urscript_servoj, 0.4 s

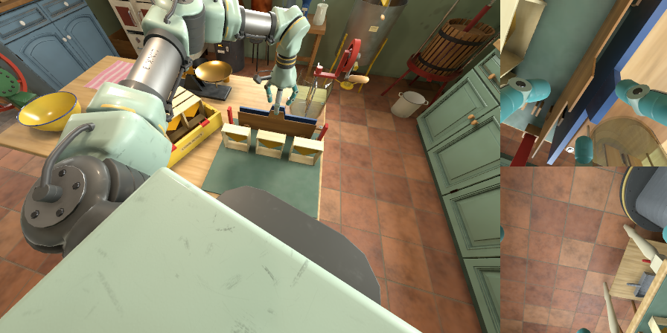R joints 127 88 -93 119 -146 165 51, 291 -461 1137, 0 0 -100, 0 100 0, 142, tips 0 -82 147, 71 41 147, -71 41 147. L joints 102 31 -113 74 -103 92 90, 595 231 968, 0 0 -100, 21 98 0, 66, tips 0 40 147, 36 -21 147, -36 -20 147. Torso joints 382. Base. Head 32 59. Camera 82 35 1401, 43 27 -86, 53 -85 0
servoj([2.2189, 1.5293, -1.6190, 2.0818, -2.5435, 2.8855, 0.8929]) # right
rq_move(0) # right
set_thumb([0.000, -0.082, 0.147]) # right
set_index([0.071, 0.041, 0.147]) # right
set_middle([-0.071, 0.041, 0.147]) # right
servoj([1.7765, 0.5461, -1.9685, 1.2981, -1.7944, 1.6023, 1.5732]) # left
rq_move(137) # left
set_thumb([0.000, 0.040, 0.147]) # left
set_index([0.036, -0.021, 0.147]) # left
set_middle([-0.036, -0.020, 0.147]) # left
set_torso([0.382])
set_base([0.000, 0.000, 0.0000])
set_head([0.5636, 1.0327])

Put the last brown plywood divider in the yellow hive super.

servoj([1.7455, 0.5451, -1.9665, 1.2956, -1.8033, 1.5746, 1.5884]) # left
rq_move(203) # left
set_thumb([0.000, 0.020, 0.147]) # left
set_index([0.019, -0.011, 0.147]) # left
set_middle([-0.019, -0.011, 0.147]) # left
set_base([0.000, 0.000, -0.0003])
set_head([0.5623, 1.0327])
